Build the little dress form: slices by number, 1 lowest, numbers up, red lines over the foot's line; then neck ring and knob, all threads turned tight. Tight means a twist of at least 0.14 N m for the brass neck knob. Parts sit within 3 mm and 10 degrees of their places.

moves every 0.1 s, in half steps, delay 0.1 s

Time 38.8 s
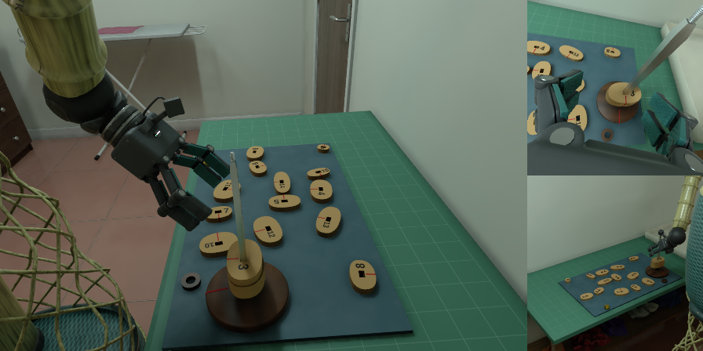C533 R478577364570570485478500402098e467439309

R540506599500550500500e530540605
R549518591500550500500e525554596
R556528584500552500500e522562583
R561534577500552500500e518570576
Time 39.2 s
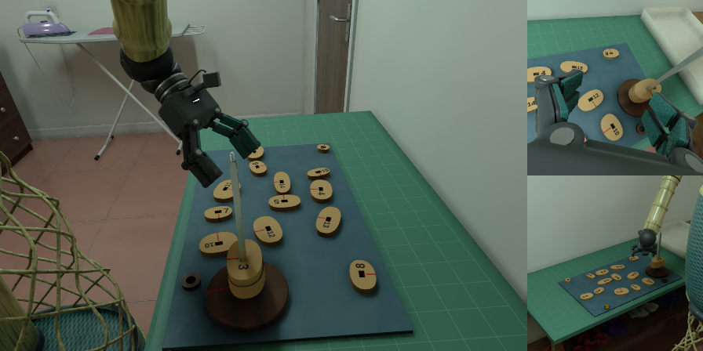C533 R486577385558570459442500418098e473447332

R565540573500552500500e516578573
R569546568502552499500
R571548564502552499500
R572550562502550499500
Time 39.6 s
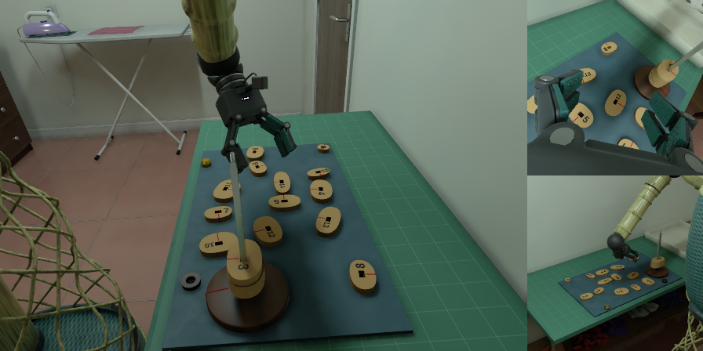C533 R501586402536570439414499449098e477464348

R574552561502546499500
R571552555500542497500
R566546549500536497500
R564544546500530497500
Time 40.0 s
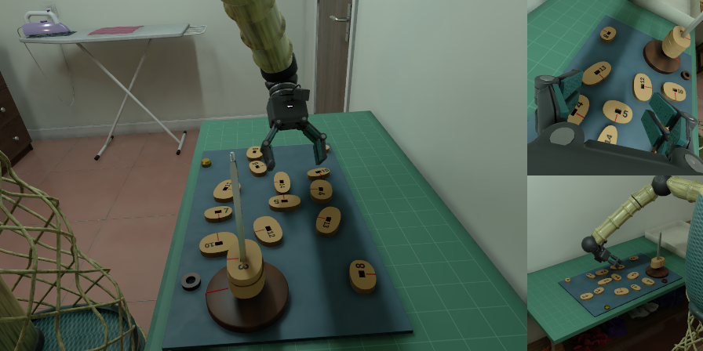C533 R517597415510571430401499485098e476485366

R557540541500524497500
R548532536500518497500
R531520521500510497500
hold
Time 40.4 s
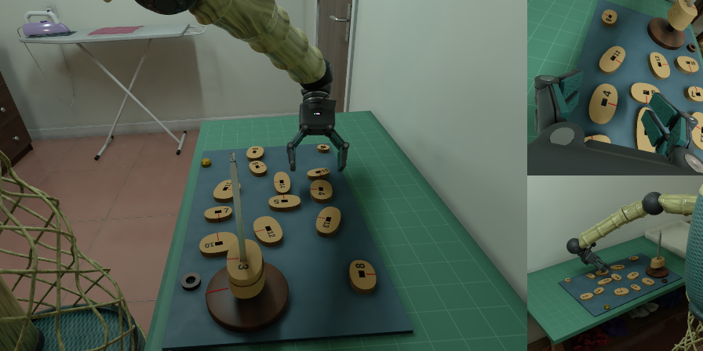C533 R529605425494571430400499507098e469504383

R506498498
R503498497
R502500499500500500467
R501510492500498500500
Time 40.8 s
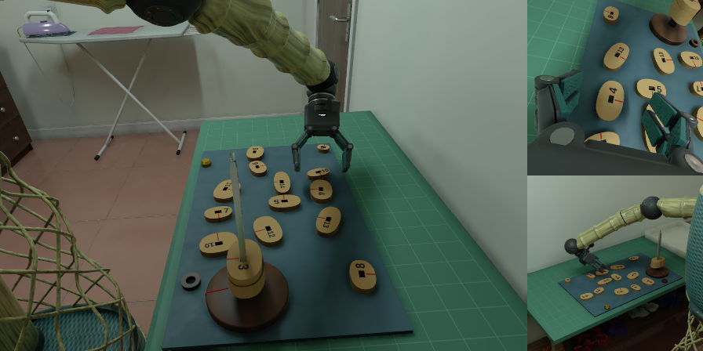C533 R531606426494571430400500508098e467506386

R502522477499496498500
R503530472
R501530479
R498522488
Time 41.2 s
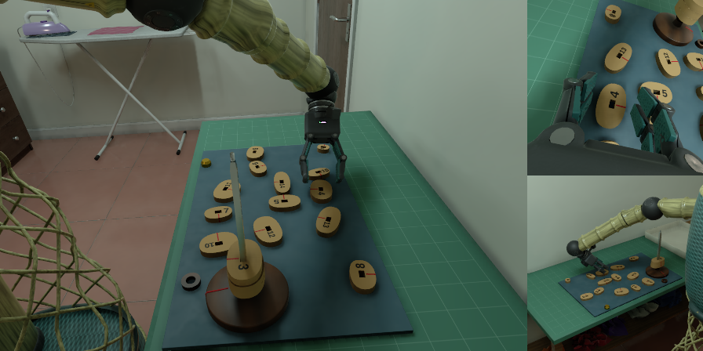C533 R531611422496571429400500506065e468508384

R499514493
hold
hold
R500500500
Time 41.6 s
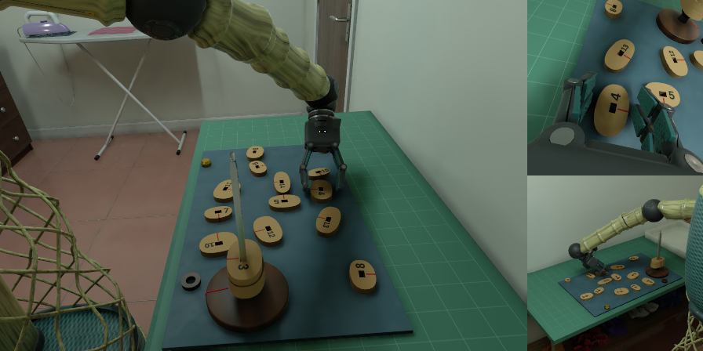C533 R531614420496570429400500506065e467510383

hold
R498500501500500500480
hold
hold
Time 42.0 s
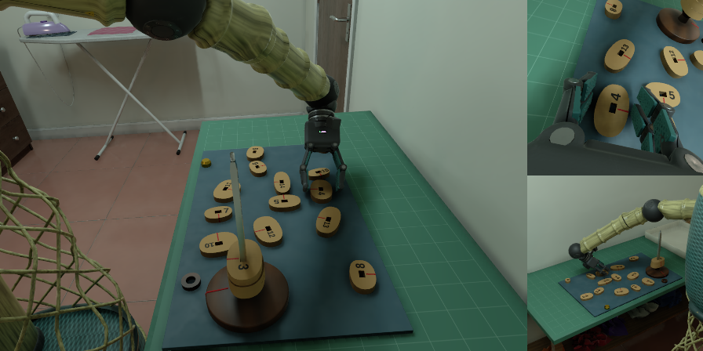C533 R531614420496570429400500506059e467510383

hold
R500498500
R500484500500500500494
R500462500
R495428488
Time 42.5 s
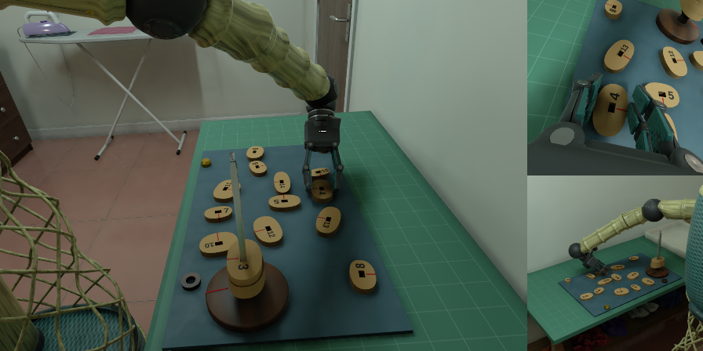C533 R531613420496570429400500506050e468509382

R485402476500498500500
R479390458501498502500
R471394446500498503500
R465400435500498503500
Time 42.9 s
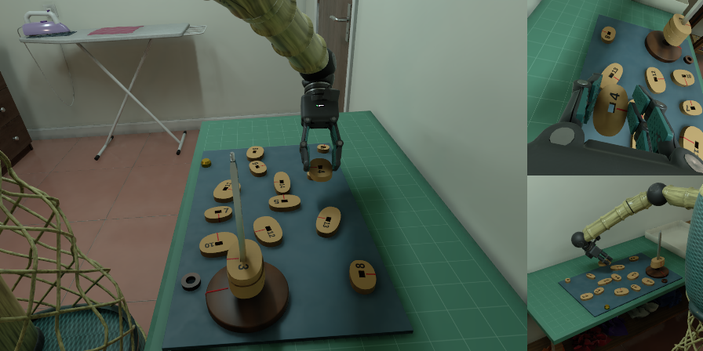C533 R528594415498571429400501504050e475490369

R461406431498498501500
R459408428498498501500
R459410425498498501500
R459412422500498503500
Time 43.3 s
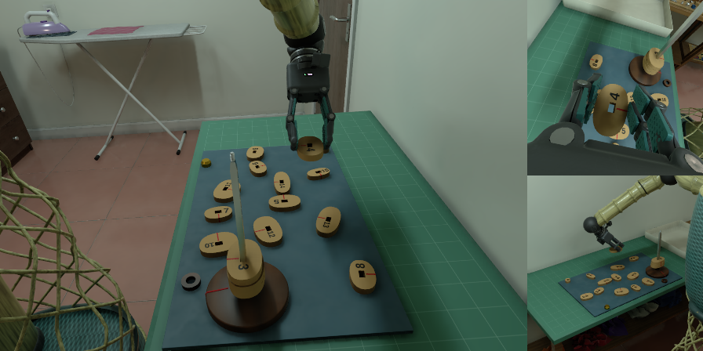C533 R520573400500571430400501501050e477468349

R457416419500498503500e485430403
R455420417498498501500e480434403
R454422416498498501500e473432408
R453428414498498501500e469438409
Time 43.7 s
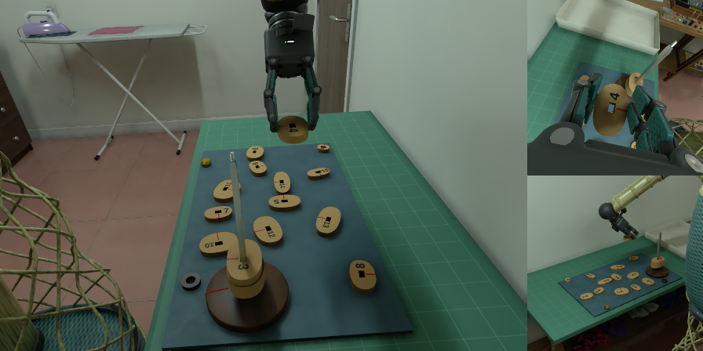C533 R510555383502571430400501498050e474451327

R449434410497498503500e464448403
R447442407498498501500
R444452404498498501500
R449466415498498501500e454448429
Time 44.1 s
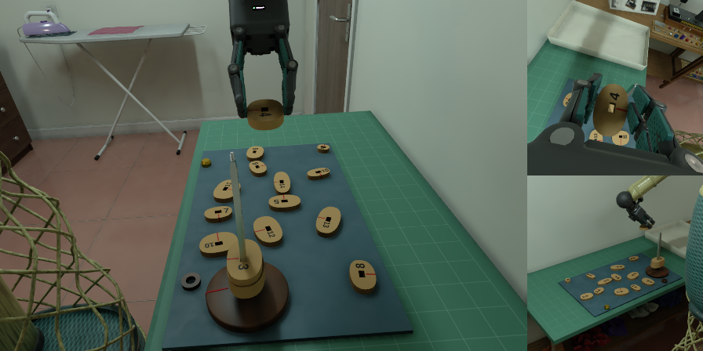C533 R499540363504571430400501495050e465438305

R459480438e460434471
R475490466e475448495
R491496489e491478502
hold
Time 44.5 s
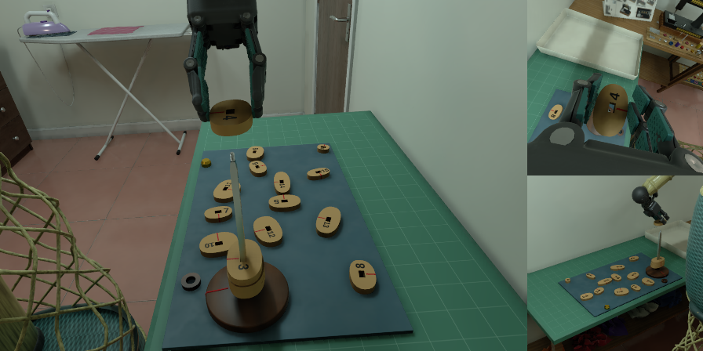C533 R490535349505571430400501494050e457426295

hold
R500532497498500501500
R499562498498502501500
R500564500
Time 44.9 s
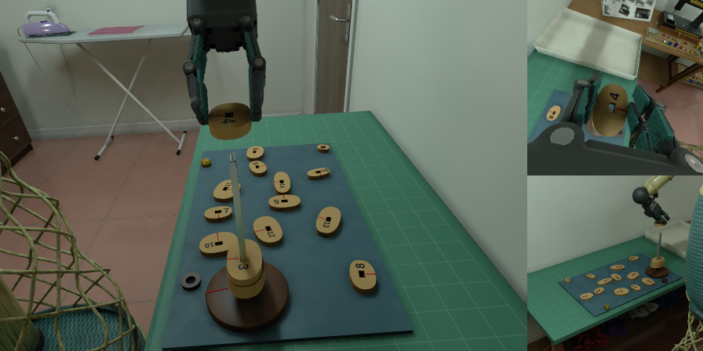C533 R490538348504570429400500494050e458427296

R502554499
R499550498
R497554500
R500574503e522550511
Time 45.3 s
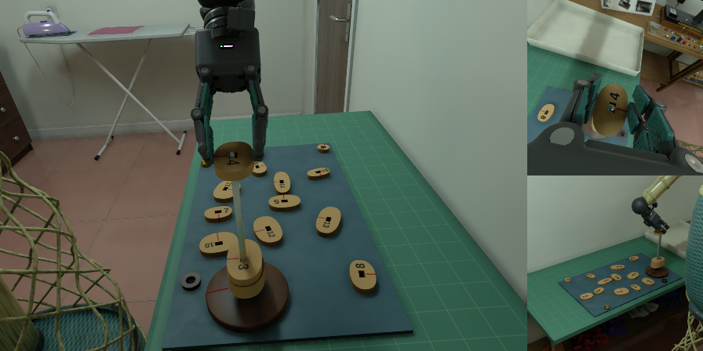C533 R490551348503570429400499495050e462435300

R501594502
R500602500
R500600500
R500600500
